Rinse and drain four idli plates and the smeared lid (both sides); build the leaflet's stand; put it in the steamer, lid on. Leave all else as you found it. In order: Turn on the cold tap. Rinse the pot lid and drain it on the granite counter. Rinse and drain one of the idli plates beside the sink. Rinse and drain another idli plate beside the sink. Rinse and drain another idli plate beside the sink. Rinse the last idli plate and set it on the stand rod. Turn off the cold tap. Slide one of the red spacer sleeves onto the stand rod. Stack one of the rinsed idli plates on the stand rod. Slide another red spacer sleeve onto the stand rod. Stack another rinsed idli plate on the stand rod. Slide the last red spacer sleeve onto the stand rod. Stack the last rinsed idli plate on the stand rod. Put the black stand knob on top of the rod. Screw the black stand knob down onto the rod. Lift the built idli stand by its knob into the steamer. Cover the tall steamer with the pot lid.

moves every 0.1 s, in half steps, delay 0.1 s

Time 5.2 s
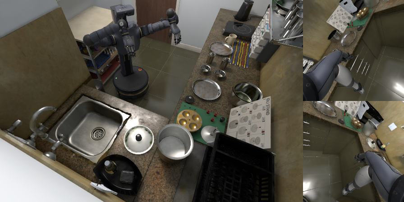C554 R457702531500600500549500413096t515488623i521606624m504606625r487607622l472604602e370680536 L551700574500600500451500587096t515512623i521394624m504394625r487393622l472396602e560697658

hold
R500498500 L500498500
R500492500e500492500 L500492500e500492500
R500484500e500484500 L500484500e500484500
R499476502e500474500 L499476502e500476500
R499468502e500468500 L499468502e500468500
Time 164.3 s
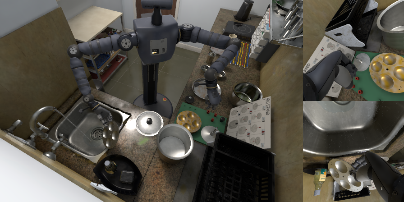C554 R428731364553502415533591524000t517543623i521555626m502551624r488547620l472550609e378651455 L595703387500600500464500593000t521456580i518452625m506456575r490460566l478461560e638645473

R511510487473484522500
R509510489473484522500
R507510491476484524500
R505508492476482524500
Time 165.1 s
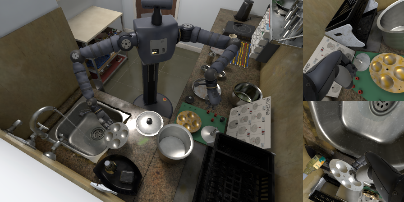C554 R432735360573497432497600492000t517543623i521555626m502550623r488546620l472550609e380659453 L595703387500600500464500593000t521456580i518452625m506456575r490460566l478461560e638645473

R502558498489494511500r500498499
R502544500
R500514500498500502500
hold
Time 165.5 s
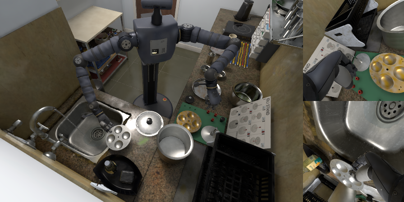C554 R432743360576497435492599486000t517543623i521555626m502550623r488546620l472550609e382667453 L595703387500600500464500593000t521456580i518452625m506456575r490460566l478461560e638645473

hold
R500498500
hold
hold
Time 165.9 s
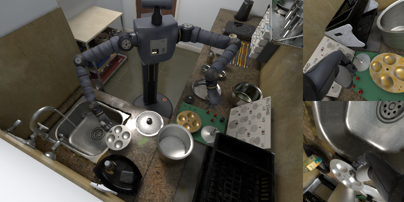C554 R432743360575497434492599486000t517543623i521555626m502550623r487546620l472550609e382666453 L595703387500600500464500593000t521456580i518452625m506456575r490460566l478461560e638645473

R500498498
hold
hold
hold
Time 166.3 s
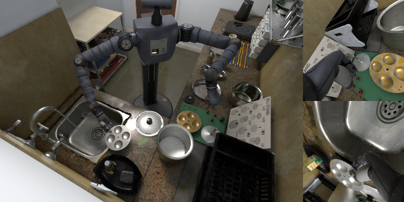C554 R432743360575497434492599486000t517543623i521555626m502550623r487546620l472550609e382666452 L595703387500600500464500593000t521456580i518452625m506456575r490460566l478461560e638645473

hold
hold
hold
hold
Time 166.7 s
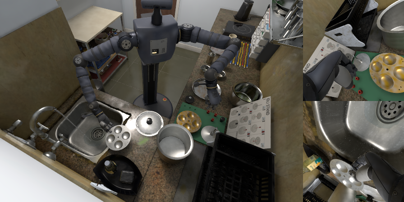C554 R432743360575497434492599486000t517543623i521555626m502550623r487546620l472550609e382666452 L595703387500600500464500593000t521456580i518452625m506456575r490460566l478461560e638645473

hold
hold
hold
hold
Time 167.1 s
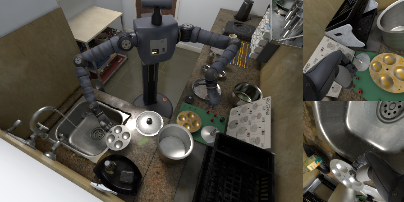C554 R432743360575497434492599486000t517543623i521555626m502550623r487546620l472550609e382666452 L595703387500600500464500593000t521456580i518452625m506456575r490460566l478461560e638645473

hold
hold
hold
Rt503540475i498473486m502492496r501497499
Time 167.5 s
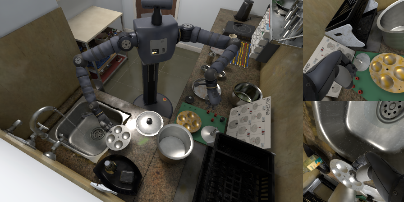C554 R432743360575497434492599486000t517543623i521555626m502550623r487546620l472550609e382666452 L595703387500600500464500593000t521456580i518452625m506456575r490460566l478461560e638645473

hold
hold
hold
hold
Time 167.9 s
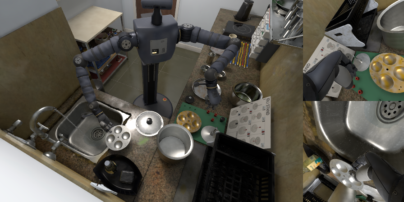C554 R432743360575497434492599486000t517543623i521555626m503550624r488547621l472550609e382666452 L595703387500600500464500593000t521456580i518452625m506456575r490460566l478461560e638645473

hold
hold
hold
hold
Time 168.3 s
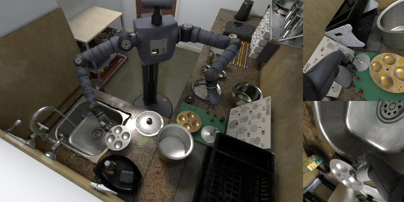C554 R432743360575497434492599486000t517543623i521555626m503550624r488547621l472550609e382666452 L595703387500600500464500593000t521456580i518452625m506456575r490460566l478461560e638645473

hold
hold
hold
hold
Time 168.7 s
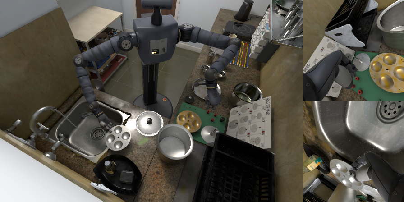C554 R432743360575497434492599486000t517543623i521555626m503550624r488547621l472550609e382666452 L595703387500600500464500593000t521456580i518452625m506456575r490460566l478461560e638645473

hold
hold
hold
hold
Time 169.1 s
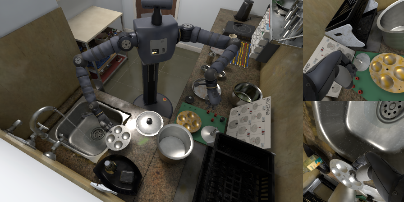C554 R432743360575497434492599486000t517543623i521555626m503550624r488547621l472550609e382666452 L595703387500600500464500593000t521456580i518452625m506456575r490460566l478461560e638645473

hold
hold
hold
hold
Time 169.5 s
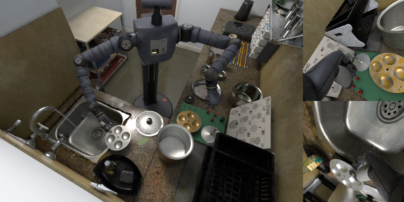C554 R432743360575497434492599486000t517543623i521555626m503550624r488547621l472550609e382666452 L595703387500600500464500593000t521456580i518452625m506456575r490460566l478461560e638645473

hold
hold
hold
hold
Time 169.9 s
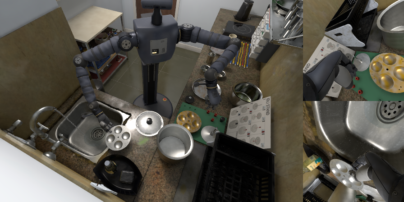C554 R432743360575497434492599486000t517543623i521555626m503550624r488547621l472550609e382666452 L595703387500600500464500593000t521456580i518452625m506456575r490460566l478461560e638645473

hold
hold
hold
hold
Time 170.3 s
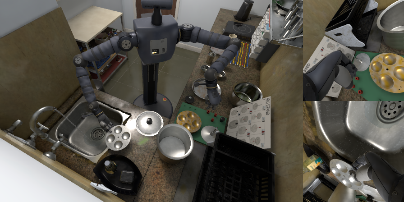C554 R432743360575497434492599486000t517543623i521555626m503550624r488547621l472550609e382666452 L595703387500600500464500593000t521456580i518452625m506456575r490460566l478461560e638645473

hold
hold
hold
hold
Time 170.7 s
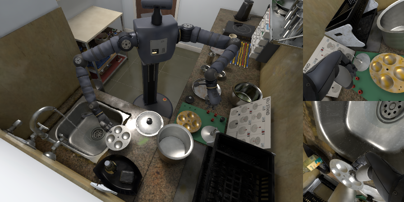C554 R432743360575497434492599486000t517543623i521555626m503550624r488547621l472550609e382666452 L595703387500600500464500593000t521456580i518452625m506456575r490460566l478461560e638645473

hold
hold
hold
hold
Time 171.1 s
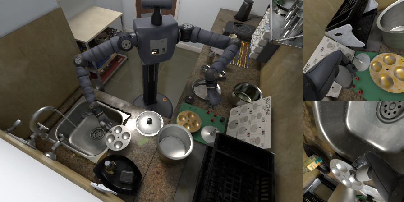C554 R432743360575497434492599486000t517543623i521555626m503550624r488547621l472550609e382666452 L595703387500600500464500593000t521456580i518452625m506456575r490460566l478461560e638645473

hold
hold
hold
hold
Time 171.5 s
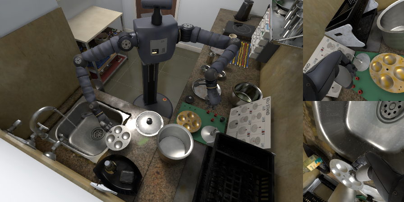C554 R432743360575497434492599486000t517543623i521555626m503550624r488547621l472550609e382666452 L595703387500600500464500593000t521456580i518452625m506456575r490460566l478461560e638645473

hold
hold
hold
hold
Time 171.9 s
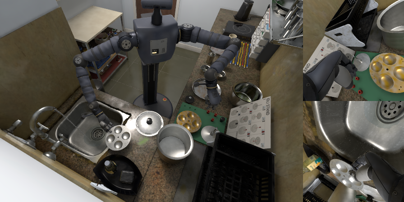C554 R432743360575497434492599486000t517543623i521555626m503550624r488547621l472550609e382666452 L595703387500600500464500593000t521456580i518452625m506456575r490460566l478461560e638645473

hold
hold
hold
hold
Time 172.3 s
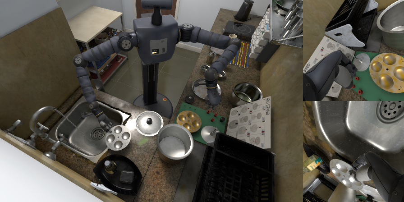C554 R432743360575497434492599486000t517543623i521555626m503550624r488547621l472550609e382666452 L595703387500600500464500593000t521456580i518452625m506456575r490460566l478461560e638645473

hold
hold
hold
hold
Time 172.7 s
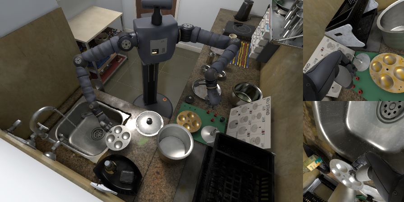C554 R432743360575497434492599486000t517543623i521555626m503550624r488547621l472550609e382666452 L595703387500600500464500593000t521456580i518452625m506456575r490460566l478461560e638645473

hold
hold
hold
hold
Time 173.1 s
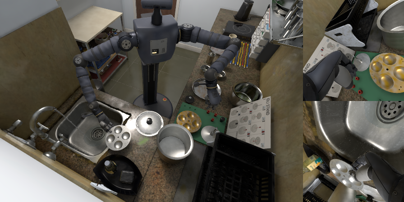C554 R432743360575497434492599486000t517543623i521555626m503550624r488547621l472550609e382666452 L595703387500600500464500593000t521456580i518452625m506456575r490460566l478461560e638645473

hold
hold
hold
hold
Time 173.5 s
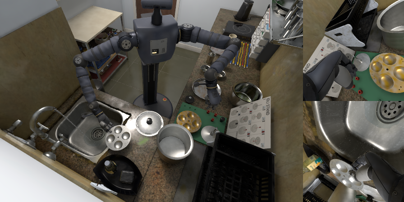C554 R432743360575497434492599486000t517543623i521555626m503550624r488547621l472550609e382666452 L595703387500600500464500593000t521456580i518452625m506456575r490460566l478461560e638645473

hold
hold
hold
hold
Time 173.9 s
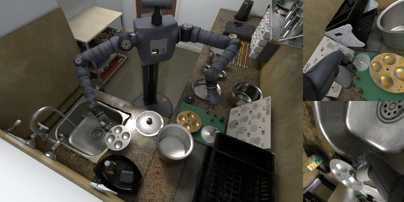C554 R432743360575497434492599486000t517543623i521555626m503550624r488547621l472550609e382666452 L595703387500600500464500593000t521456580i518452625m506456575r490460566l478461560e638645473

hold
Rt502540474r501496498
hold
hold
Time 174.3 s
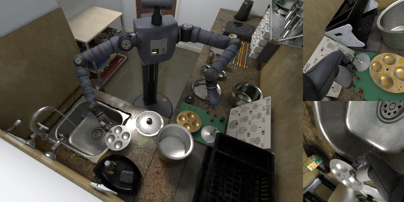C554 R432743360575497434492599486000t517543623i521555626m503550624r488547620l472550609e382666452 L595703387500600500464500593000t521456580i518452625m506456575r490460566l478461560e638645473

hold
hold
hold
hold
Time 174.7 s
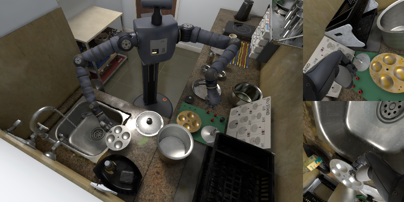C554 R432743360575497434492599486000t517543623i521555626m503550624r488547620l472550609e382666452 L595703387500600500464500593000t521456580i518452625m506456575r490460566l478461560e638645473

hold
hold
hold
hold
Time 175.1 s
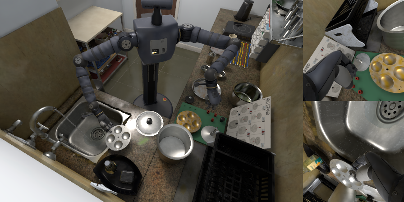C554 R432743360575497434492599486000t517543623i521555626m503550624r488547620l472550609e382666452 L595703387500600500464500593000t521456580i518452625m506456575r490460566l478461560e638645473

hold
hold
hold
hold
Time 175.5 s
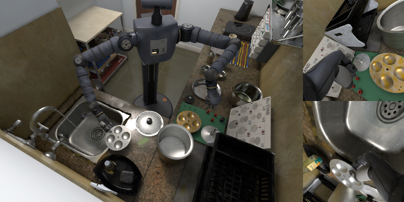C554 R432743360575497434492599486000t517543623i521555626m503550624r488547620l472550609e382666452 L595703387500600500464500593000t521456580i518452625m506456575r490460566l478461560e638645473

hold
hold
hold
hold
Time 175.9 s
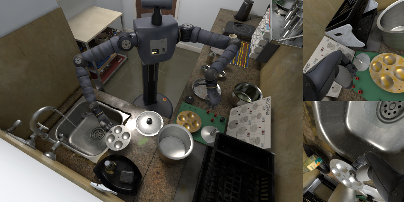C554 R432743360575497434492599486000t517543623i521555626m503550624r488547620l472550609e382666452 L595703387500600500464500593000t521456580i518452625m506456575r490460566l478461560e638645473

hold
hold
hold
hold
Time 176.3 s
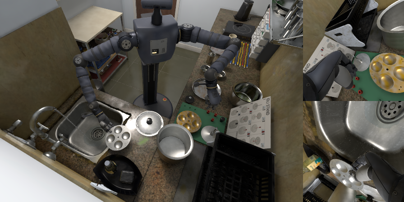C554 R432743360575497434492599486000t517543623i521555626m503550624r488547620l472550609e382666452 L595703387500600500464500593000t521456580i518452625m506456575r490460566l478461560e638645473

hold
hold
hold
hold
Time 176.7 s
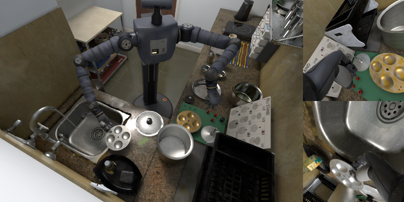C554 R432743360575497434492599486000t517543623i521555626m503550624r488547620l472550609e382666452 L595703387500600500464500593000t521456580i518452625m506456575r490460566l478461560e638645473

hold
hold
hold
hold
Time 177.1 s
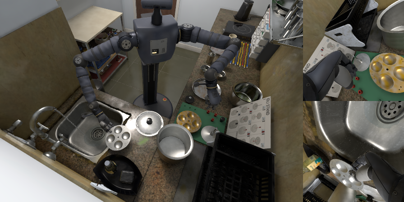C554 R432743360575497434492599486000t517543623i521555626m503550624r488547620l472550609e382666452 L595703387500600500464500593000t521456580i518452625m506456575r490460566l478461560e638645473

hold
hold
hold
hold
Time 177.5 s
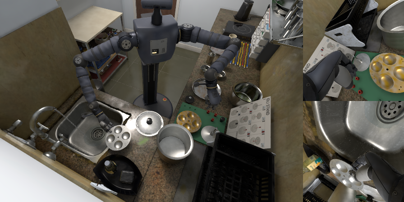C554 R432743360575497434492599486000t517543623i521555626m503550624r488547620l472550609e382666452 L595703387500600500464500593000t521456580i518452625m506456575r490460566l478461560e638645473

hold
hold
hold
hold
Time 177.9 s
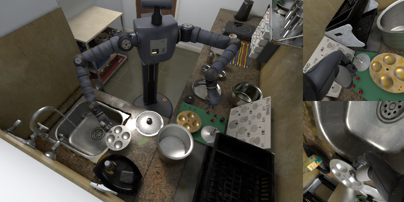C554 R432743360575497434492599486000t517543623i521555626m503550624r488547620l472550609e382666452 L595703387500600500464500593000t521456580i518452625m506456575r490460566l478461560e638645473

hold
hold
hold
hold
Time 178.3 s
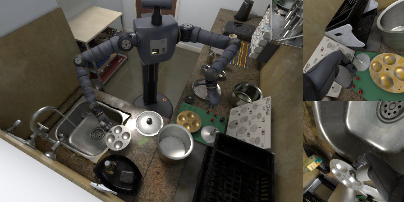C554 R432743360575497434492599486000t517543623i521555626m503550624r488547620l472550609e382666452 L595703387500600500464500593000t521456580i518452625m506456575r490460566l478461560e638645473

hold
hold
hold
hold
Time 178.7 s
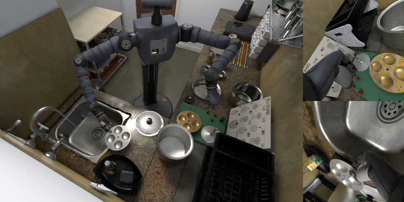C554 R432743360575497434492599486000t517543623i521555626m503550624r488547620l472550609e382666452 L595703387500600500464500593000t521456580i518452625m506456575r490460566l478461560e638645473

hold
hold
hold
hold
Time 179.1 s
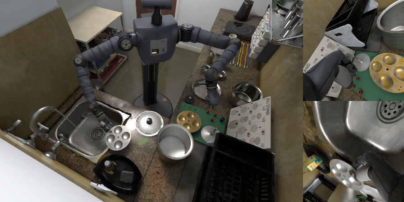C554 R432743360575497434492599486000t517543623i521555626m503550624r488547620l472550609e382666452 L595703387500600500464500593000t521456580i518452625m506456575r490460566l478461560e638645473

hold
hold
hold
Ri498472485m502493496
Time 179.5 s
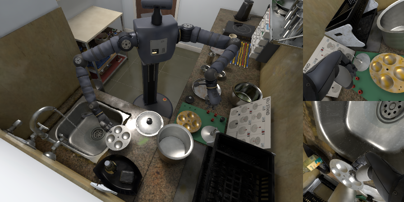C554 R432743360575497434492599486000t517543623i521555626m503550624r488547620l472550609e382666452 L595703387500600500464500593000t521456580i518452625m506456575r490460566l478461560e638645473

hold
hold
hold
hold
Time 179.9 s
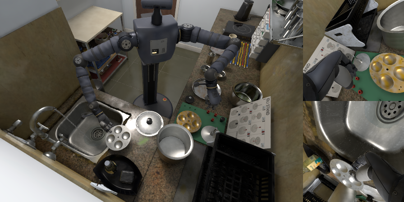C554 R432743360575497434492599486000t517543623i520555626m504551624r488546620l472550609e382666452 L595703387500600500464500593000t521456580i518452625m506456575r490460566l478461560e638645473

hold
hold
hold
hold
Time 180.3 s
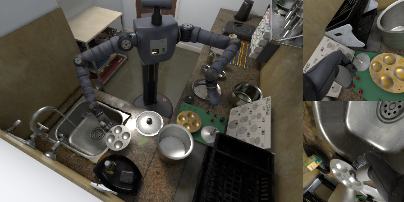C554 R432743360575497434492599486000t517543623i520555626m504551624r488546620l472550609e382666452 L595703387500600500464500593000t521456580i518452625m506456575r490460566l478461560e638645473

hold
hold
hold
hold
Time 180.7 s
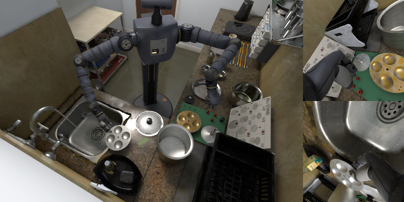C554 R432743360575497434492599486000t517543623i520555626m504551624r488546620l472550609e382666452 L595703387500600500464500593000t521456580i518452625m506456575r490460566l478461560e638645473

hold
hold
hold
hold
